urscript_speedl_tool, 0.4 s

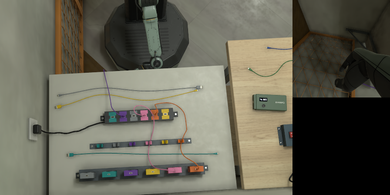R -163 1732 425, -90 43 12, -20 -17 -96, 14, tips 19 33 149, 20 80 150, 8 52 89, -14 49 80. Base. Camera 2269, 0 98 20, 100 0 0

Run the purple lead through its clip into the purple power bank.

speedl(in_tool([-0.006, 0.005, -0.062, 0.00, 0.00, 0.00]), a=5)
rq_move(223)
set_thumb([0.000, 0.000, 0.000])
set_index([0.000, 0.000, 0.000])
set_middle([0.000, 0.000, 0.000])
set_ring([0.000, 0.000, 0.000])
set_base([0.000, 0.000, 0.000])
